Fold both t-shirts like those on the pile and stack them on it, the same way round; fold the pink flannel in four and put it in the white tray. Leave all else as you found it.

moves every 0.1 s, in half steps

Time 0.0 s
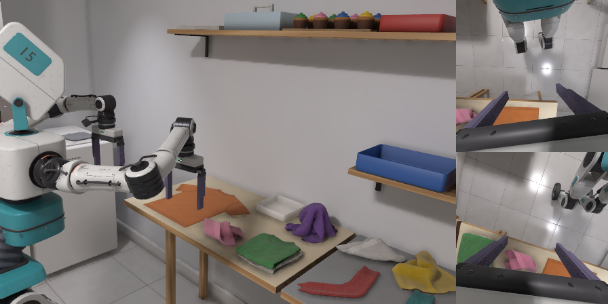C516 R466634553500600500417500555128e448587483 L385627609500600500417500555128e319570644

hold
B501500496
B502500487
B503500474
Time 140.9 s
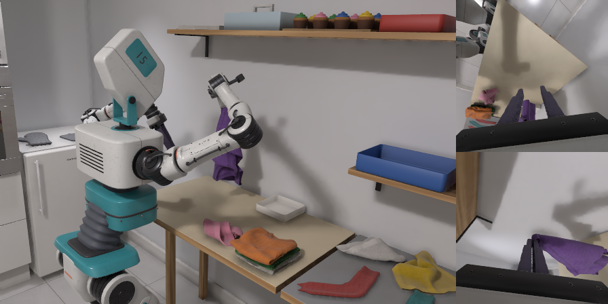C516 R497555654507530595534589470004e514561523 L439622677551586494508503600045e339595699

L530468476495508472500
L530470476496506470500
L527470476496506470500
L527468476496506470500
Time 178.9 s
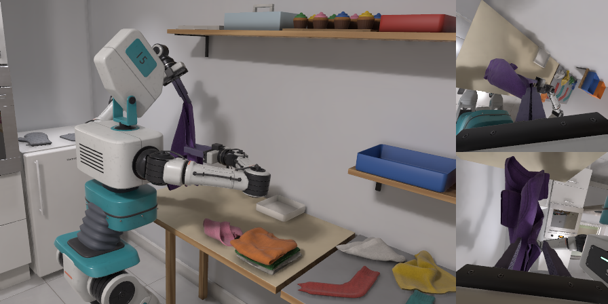C516 R462612651421500561439500421057e526606536 L458566668551581470583445493003e376570695

L500500500
hold
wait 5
R499500499500500500493
R496500496500500500487
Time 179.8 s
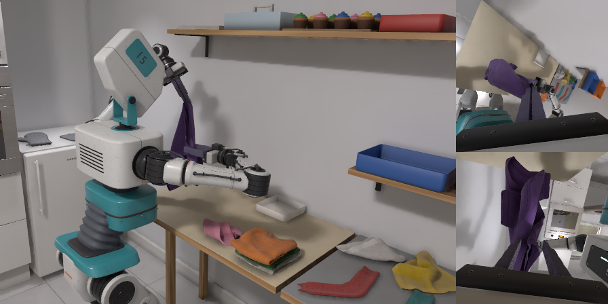C516 R461612651421500561439500421057e526606536 L458566668551581470583445493003e376570695

R494500494
R496500496500500500478
hold
R496500501500500500490
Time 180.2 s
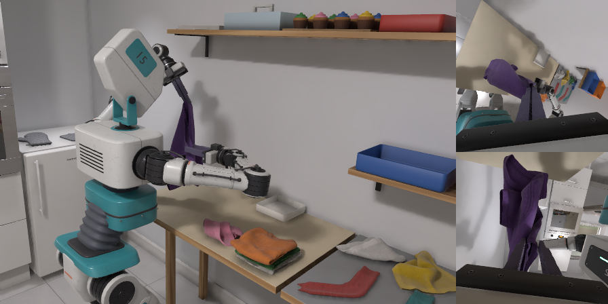C516 R461612650421500561439500421026e526606535 L458566668551581470583445493003e376570695

hold
R497500503500500500490
R497498503
R497498503500500500492
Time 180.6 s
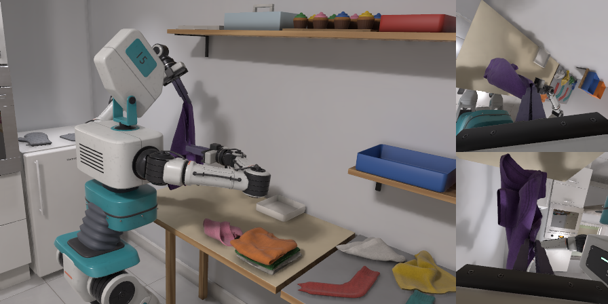C516 R460611651421500561439500421015e526606536 L458566668551581470583445493003e376570695

R497498503
R497500503500500500503
hold
hold
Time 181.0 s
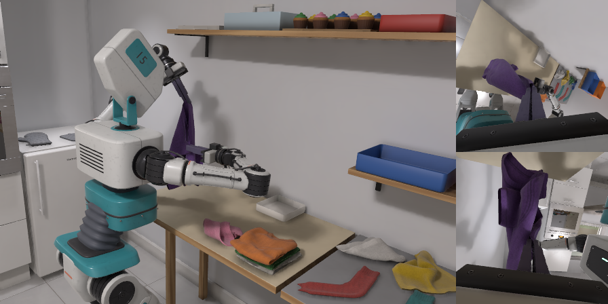C516 R459611651421500561439500421005e526606536 L458566668551581470583445493003e376570695

R500500500500500500495
hold
hold
hold
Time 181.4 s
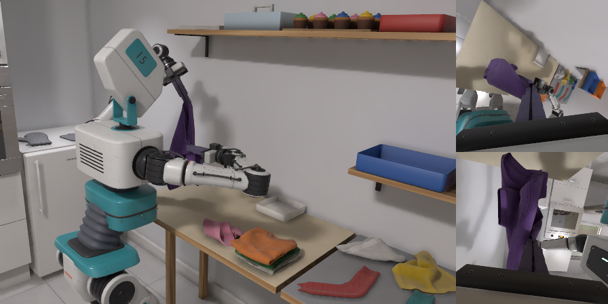C516 R459611651421500561439500421003e526606536 L458566668551581470583445493003e376570695

hold
hold
hold
hold
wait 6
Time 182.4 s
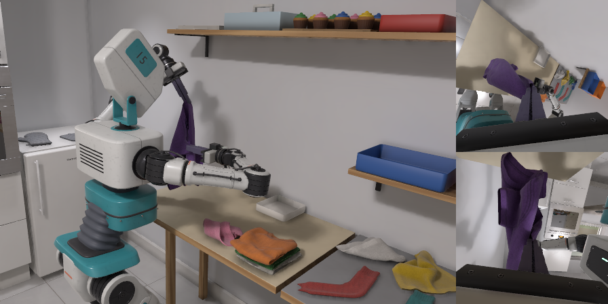C516 R459611651421500561439500421003e526606536 L458566668551581470583445493003e376570695

R510498490499502493500 L496502501501494501500
R520496478496506484500 L490506501503486503500
R523494475495506480500 L487506501503484503500
R522494476495506480500 L487506501503484503500
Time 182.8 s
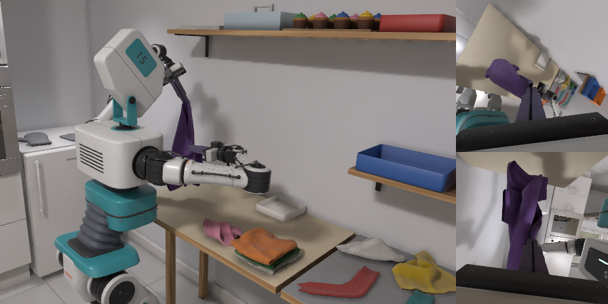C516 R462611648423507563437503423003e526600530 L457567668552582474584446498003e374569696

R522494479493506482500 L489508503501486504500
R522492479493506482500 L489508500501486504500e483494500
R520490480495506480500 L489506500503484503500e482490498
R517488480495506480500 L487506501503484503500
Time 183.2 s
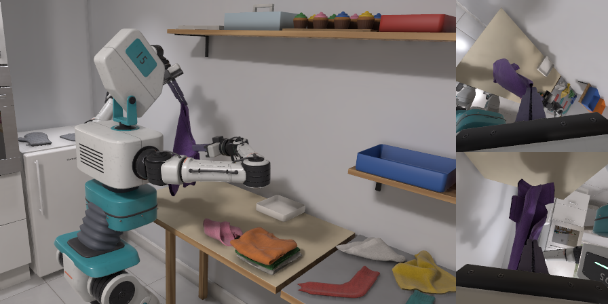C516 R467609644428521566434509425003e524593523 L454569669552583482585448507003e370568696

R517488483493508482500 L489506503501484504500
R516488485493506482500 L490506501501484504500
R516484485492506480500 L490506501501484504500
R516482485490504481500 L489506503501484504500
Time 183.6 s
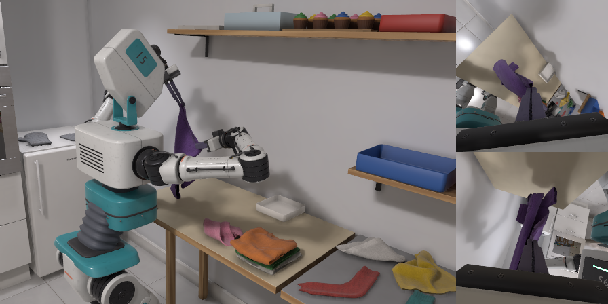C516 R471606639437536568432516429003e522586518 L451570669552585491585450518003e368567695

R516480485490504481500 L487506501501482504500
R514478486490504481500 L487508501501482504500
R513476487490504481500 L487506501501484504500
R514474489490504481500 L489506503501484504500
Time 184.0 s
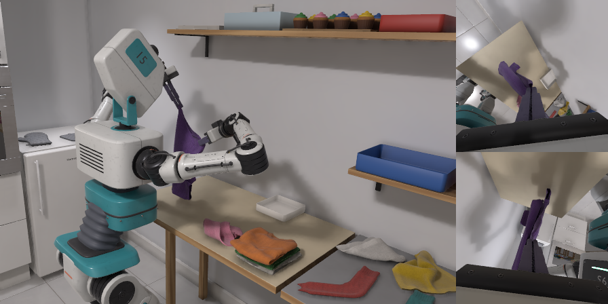C516 R475601636445550567432520429003e520579517 L449572669550587498583453529003e367565695

R513472490489504483500 L489506503500482506500e489486494
R511472492489504483500 L489506500500482506500e486482491
R506472494492504483500 L489506500501484504500e486482491
R504472496492506483500 L490506501501484504500e489484491
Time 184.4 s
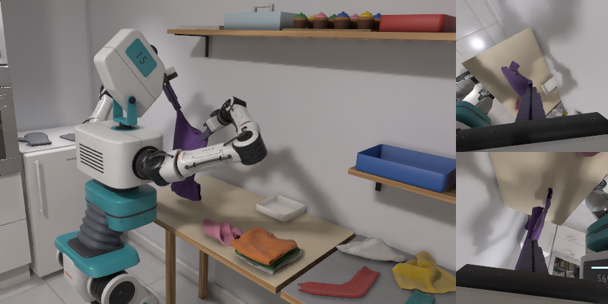C516 R477595634455561564433524430003e518571519 L446573670547588505580455539003e364562693

R501474499492506483500 L491506503501484504500e492484491
R501474501492506483500 L491508503500484506500e492484491
R501474501493506482500 L492506500500484506500e490482490
R500474500495506483500 L492506500499482504500
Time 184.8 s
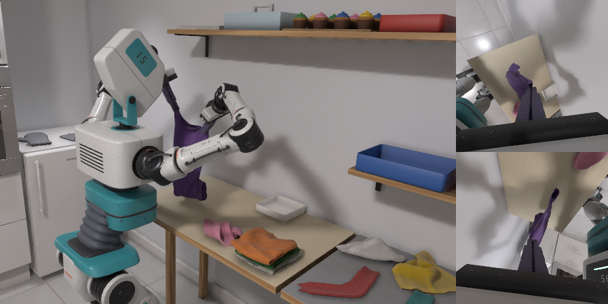C516 R477589634467571562433528431003e515562522 L444575670542590511576458549003e362558691

R501472501493506484500e477458514 L492506500500482503500
R500472503493506484500 L491506503501484504500e497488491
R500472503492506483500 L491506503500484506500e497482489
R500474500493506482500 L493506501500484506500e497482489
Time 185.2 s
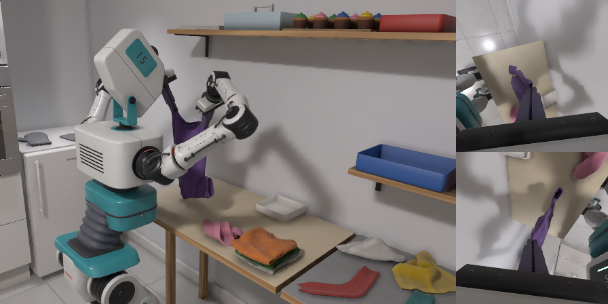C516 R477583634479578559434533433003e510553525 L442576671537591516571461559003e362555689

R501474501495506483500 L493508501500484506500
R501474501493506484500 L493506501500484506500e497484489
R500484500 L496504501500490503500
R500494500
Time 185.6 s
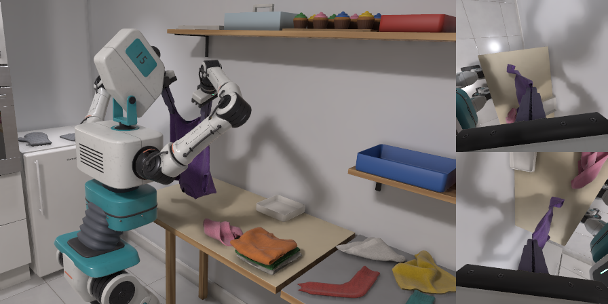C516 R477578635489582556435537434003e505547529 L441577671532592520565463566003e361552687

hold
hold
hold
hold
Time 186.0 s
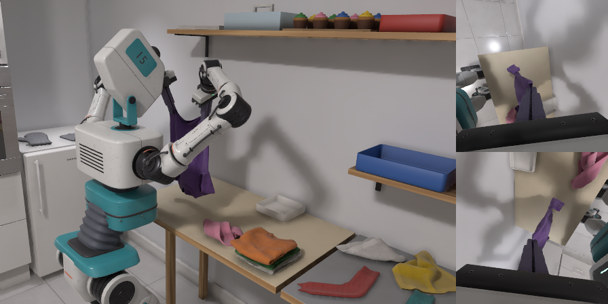C516 R478577635489582556435537434003e505547528 L441577671532592520565463566003e361552687

hold
hold
hold
hold
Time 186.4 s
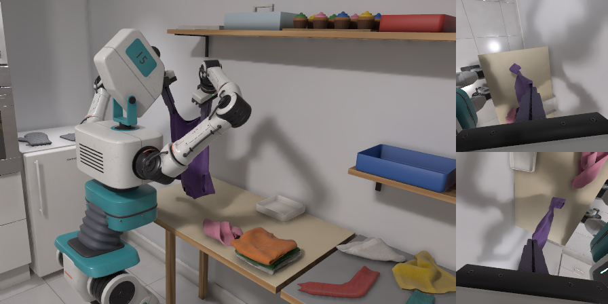C516 R478578635489582556435537434003e505547528 L441577671532592520565463566003e361552687

hold
hold
hold
hold
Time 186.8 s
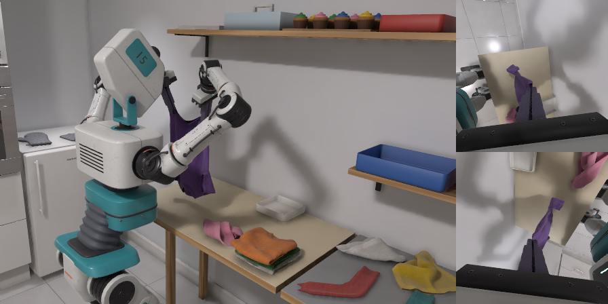C516 R478578635489582556435537434003e505547528 L441577671532592520565463566003e361552687

hold
hold
hold
hold
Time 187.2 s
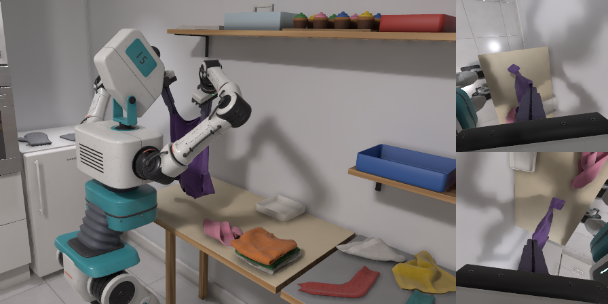C516 R478578635489582556435537434003e505547528 L441577671532592520565463566003e361552687

hold
hold
hold
hold
hold
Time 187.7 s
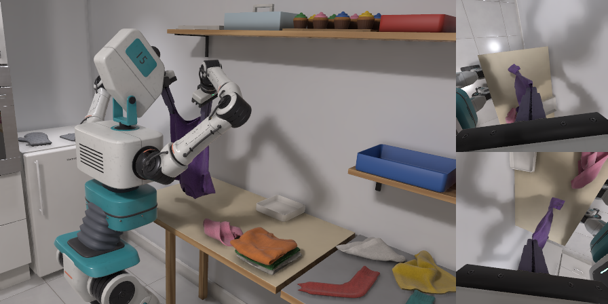C516 R478578635489582556435537434003e505547528 L441577671532592520565463566003e361552687

hold
hold
hold
R492506483497500500500 L485506487497500503500
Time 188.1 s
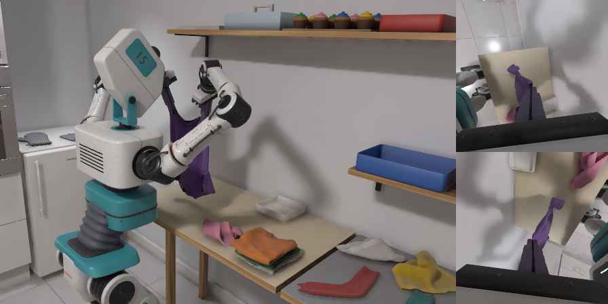C516 R478578635489582556435537434003e505547528 L441577671532592520565463566003e361552687

R484514466494502500500 L471512476496500504500
R479514459493502501500 L466512474494500503500
R481512463491500503500 L469512477493500504500
R486510469491500503500 L473512478493500507500
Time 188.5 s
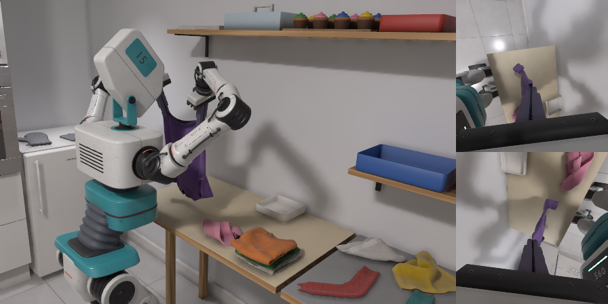C516 R473581626489585551434532432003e505548524 L434580665529594516567468567003e358554688

R488510473491502503500 L476510481494500506500
R488508476491502503500 L482508484493500504500
R489506480491500503500 L485506487493500504500
R493504487493500504500 L490506493494500506500
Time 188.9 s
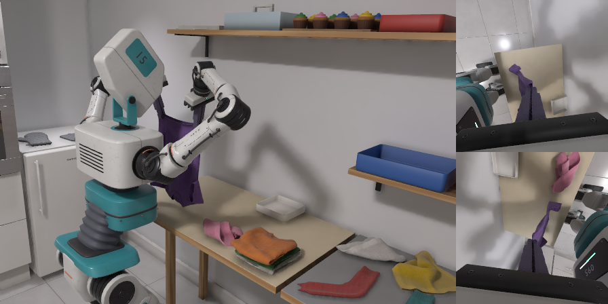C516 R471582621487588546433527431003e504548523 L430582662526596512568473569003e357554688

R499502493493502504500 L493504496494500506500
R500502497 Le497496497
hold
hold
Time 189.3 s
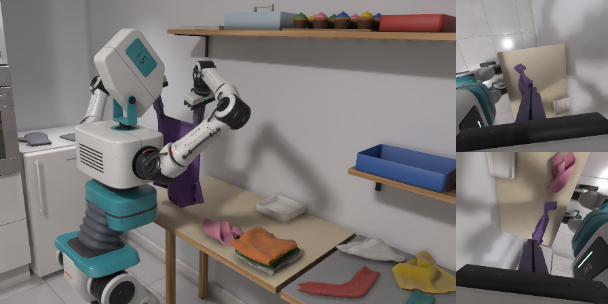C516 R471583620486589544432524431003e504547524 L429582661524597510568476569003e356554688

hold
L500500500
hold
hold
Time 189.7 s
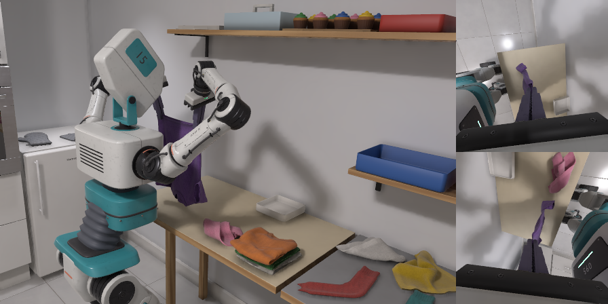C516 R471583620486589544432524431003e504547524 L429582661524597510568476569003e356554688

hold
hold
hold
hold
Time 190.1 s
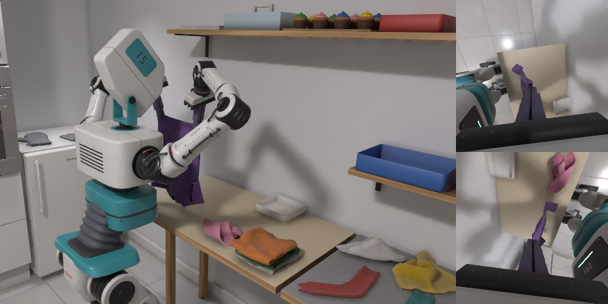C516 R471583620486589544432524431003e504547524 L429582661524597510568476569003e356554688

hold
hold
hold
hold
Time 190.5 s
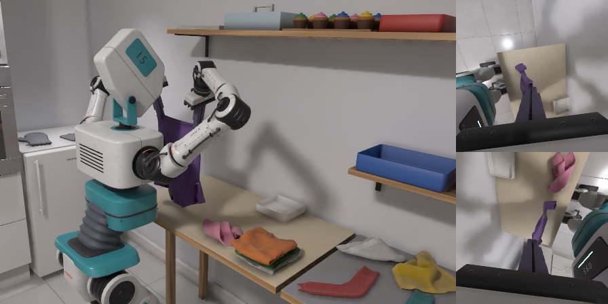C516 R471583620486589544432524431003e504547524 L429582661524597510568476569003e356554688

hold
hold
hold
hold
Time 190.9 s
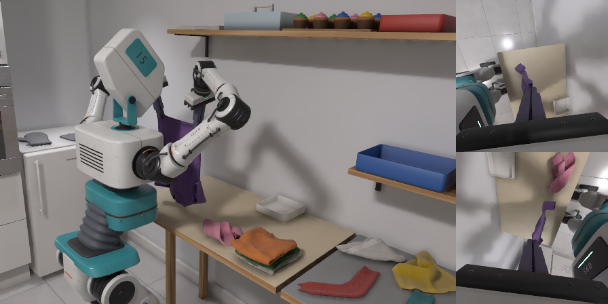C516 R471583620486589544432524431003e504547524 L429582661524597510568476569003e356554688

hold
hold
hold
hold
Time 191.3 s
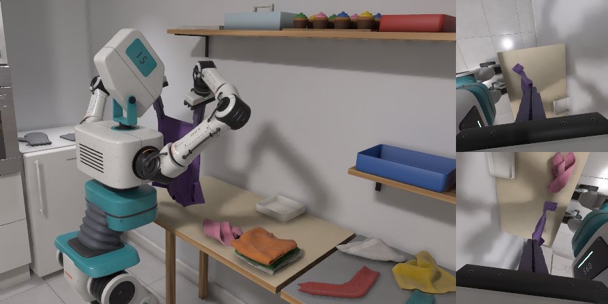C516 R471583620486589544432524431003e504547524 L429582661524597510568476569003e356554688

hold
hold
hold
hold
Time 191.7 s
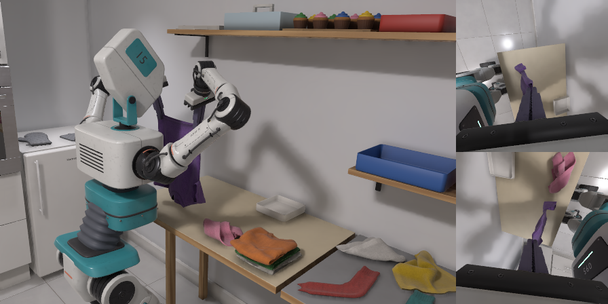C516 R471583620486589544432524431003e504547524 L429582661524597510568476569003e356554688

hold
hold
hold
hold
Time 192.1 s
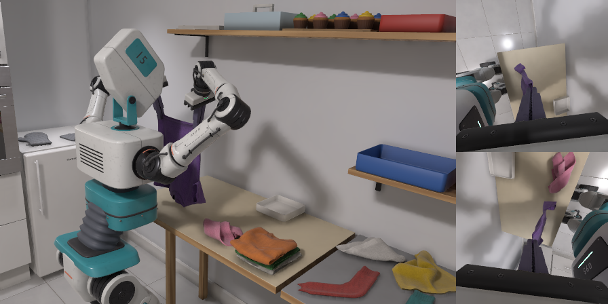C516 R471583620486589544432524431003e504547524 L429582661524597510568476569003e356554688

hold
hold
hold
hold
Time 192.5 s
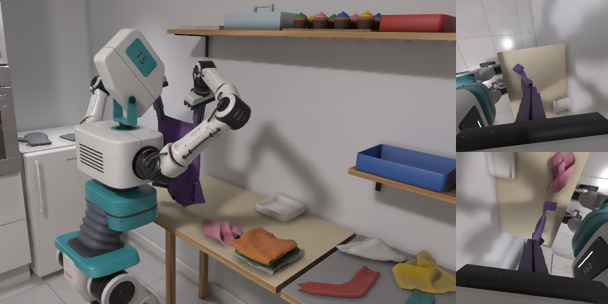C516 R471583620486589544432524431003e504547524 L429582661524597510568476569003e356554688

hold
hold
hold
hold
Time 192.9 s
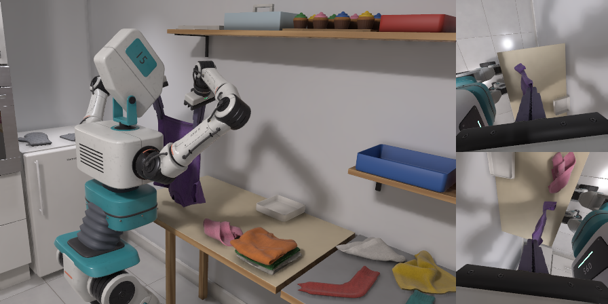C516 R471583620486589544432524431003e504547524 L429582661524597510568476569003e356554688

hold
hold
R486500488497500500500 L487500487497500503500
R473502476496500501500 L473502476496500504500
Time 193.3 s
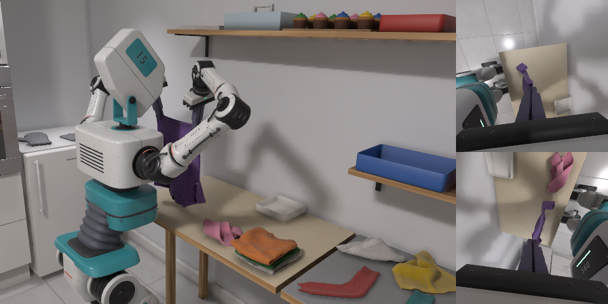C516 R469583619486589543432523431003e504547523 L428583660523597508568478569003e356554688

R469502471496500504500 L468502473496500504500
R471502473496500504500 L469502474496500504500
R472506474496498504500 L473504476496500504500
R472506477496500504500 L473506476496500504500
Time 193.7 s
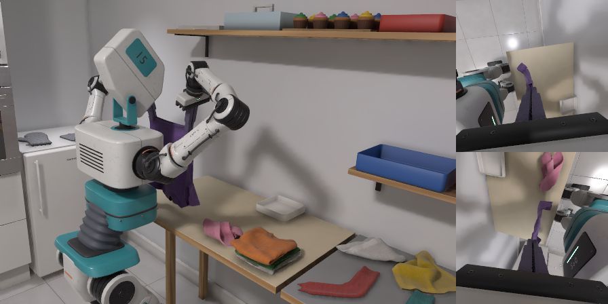C516 R462584613483590541431519430003e503547521 L421583654521598506569481570003e354554688

R473506478494500506500 L475506477496500504500
R476506478496500504500e493498490 L475506480494500506500
R478510480496500504500e493500487 L476510481
R475514480e496500490 L475514480497500503500e482500495
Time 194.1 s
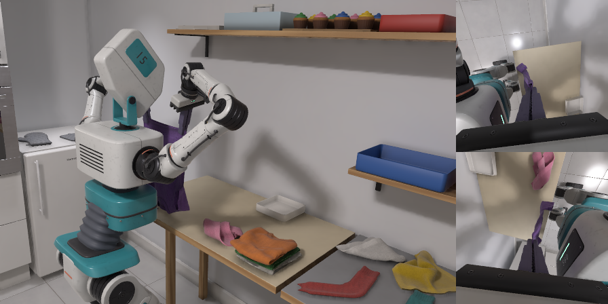C516 R457586608481591538431515430003e502547519 L416585649518598503569485570003e351555688

R475516480497500503500e499502490 L475516480497500503500
R478520483 L478520483497500503500
R483522488497500503500 L482522487497500503500
R489522491 L489524491497500503500
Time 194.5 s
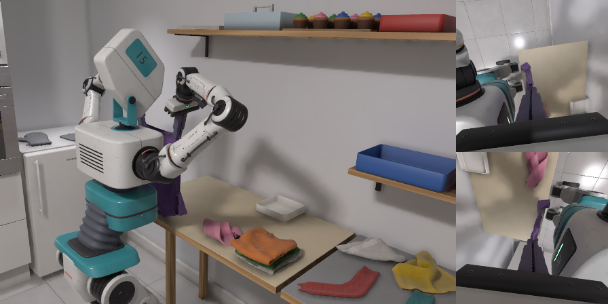C516 R453589605480591537430513430003e502548517 L411589646517599502570487571003e348556688

R499524499 L499524499499500501500
R507526507499500499500 L507526507501500499500
R514528514499500496500 L514528514
R518530519500500494500 L517528520501500499500
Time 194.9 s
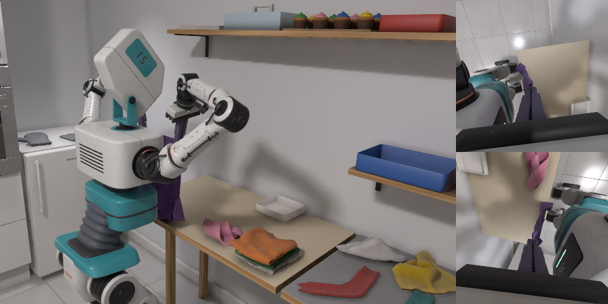C516 R454596607481591536431514429003e503548518 L413596648517599502570487571003e347558689

R521530522501500496500 L519528523503500497500
R522530523501500496500 L522528523
R524528524499500496500 L524530524501500499500
R525526523499502496500 L524528524501500499500
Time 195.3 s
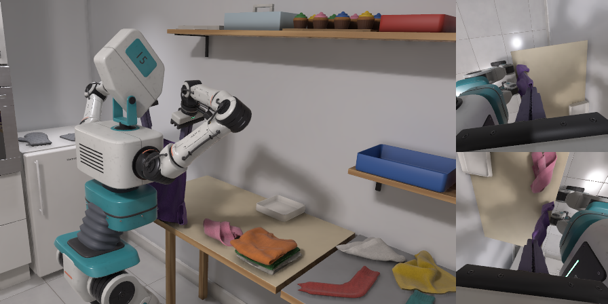C516 R459602612484592536431515429003e505549521 L418602653518598503569485570003e348562692

R526526527500502497500 L525526526503500497500e503510506
R526526527501500496500 L529526527e503508506
R529528530500500494500 L529526530503500497500
R531526532 L531526532
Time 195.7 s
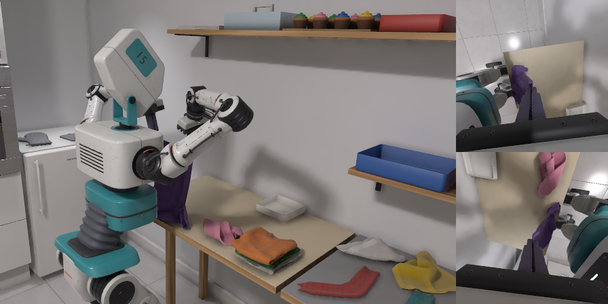C516 R466609618487593536431518429003e506549526 L424608659519598505569483570003e350564693

R532526530500502497500 L531526532
R532526530501502496500 L531526532501500499500
R531526532500500494500 L531526532503500497500
R531526532499500496500e502496525 L531528532
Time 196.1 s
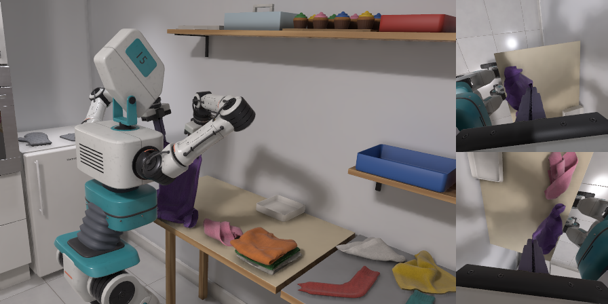C516 R472614625490593535432519430003e508550531 L431614666520598506569481570003e353568695

R531528532499502496500 L531528532503500497500
R529528530 L528528529
R526528527500500497500 L526528527
R528530526499500499500 L526530527
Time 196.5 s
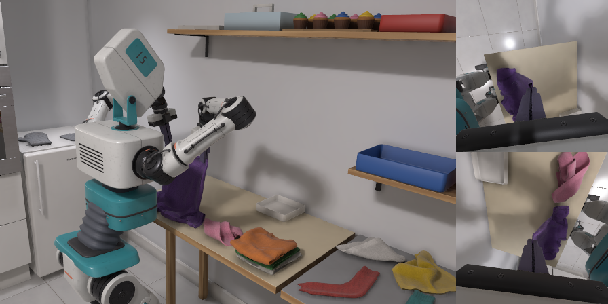C516 R479621632492593535432520430003e509550537 L437621673521597507569480570003e355571697

R526530527499500499500 L528530526
R526530527499502499500 L526530527499500501500
R527530524497502497500 L525530526e511508503
R525532526 L525530526
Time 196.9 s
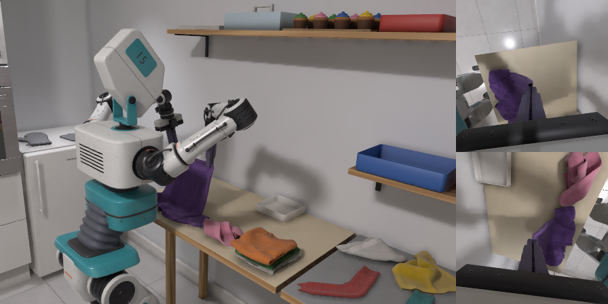C516 R485628638493594533431519430003e511553544 L443628679520598506569481570003e359574698

R525530526499500499500 L525530526
R525532526497500500500 L525532526
R524532524497502500500 L524532524499498501500
R524532524499502499500 L524532524
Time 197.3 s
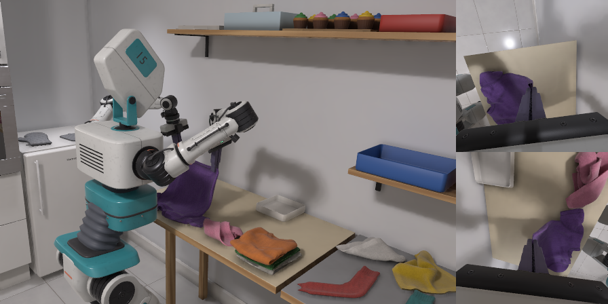C516 R490635643493595531431518430003e512556550 L449635684519598505569483570003e363577699

R525532523499500499500 L524532524
R525534523499500499500 L524534524
R524534524496500499500 L524534524499500499500
R521530522 L521530522
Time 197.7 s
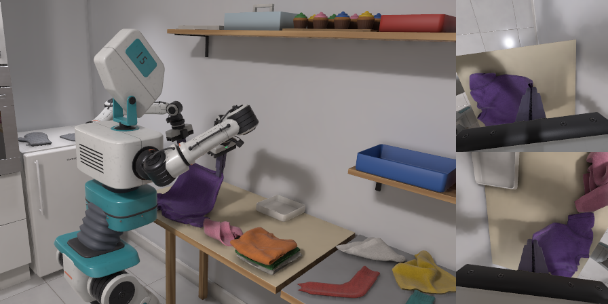C516 R495642649494596528431517429003e513559557 L454642690520598504569483571003e367581700

R513518513 L513520513500500500500
R504506504
hold
hold
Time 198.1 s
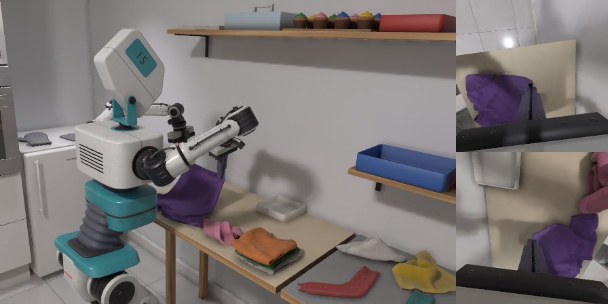C516 R496644650494596529431517429003e514561559 L455644690520598505569483570003e368582700

hold
hold
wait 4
R511518511 L513518513499500501500
R524536524499502501500 L522536526e523510500
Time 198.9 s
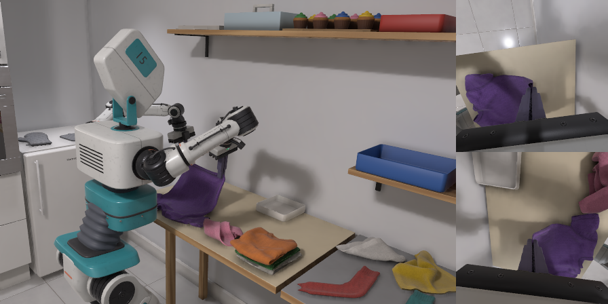C516 R497644650494596529431517429003e514562560 L455644691520598505569483570003e369583700

R526546530 L526544530499500501500
R525542529499500501500 L525542529499500501500
R524540524 L522540526
R522538523499500501500 L522538523500500500500
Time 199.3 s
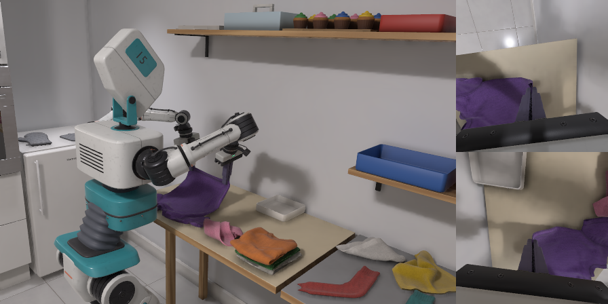C516 R502653656493596527431515429003e515568567 L461653697518598503569485571003e374587700

R521536522 L521536522499500501500
R518536521499500501500 L520536520
R518536519497500500500 L518536519499500501500
R515536516497500500500 L515534519499500501500
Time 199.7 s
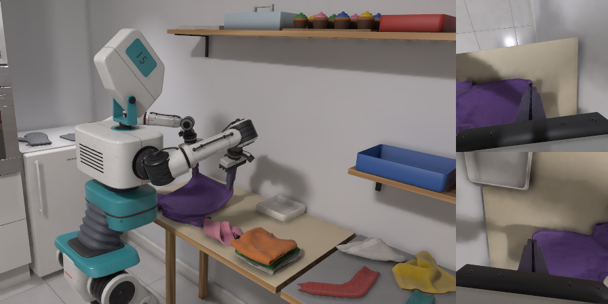C516 R507663661492596526431513429003e515575573 L466663702517599502569487571003e380591700

R515534516497502500500 L514534517499500501500
R515534516497502500500 L514534514499500501500
R514532514496500501500 L514532514497500503500e524508493
R513530513496500501500 L513530513e523512495
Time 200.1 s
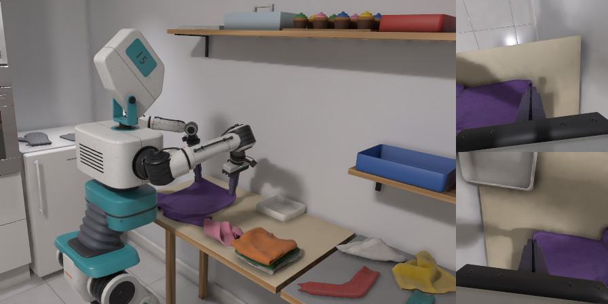C516 R510670664491597523430511429003e514581578 L468669705515599500570489571003e385595699

R510526510497500500500 L511526511499500501500e520512495
R508524509497500500500 L508524509499500501500e517510495
R507522507 L507520507499500501500e513514496
R507516507 L506516506
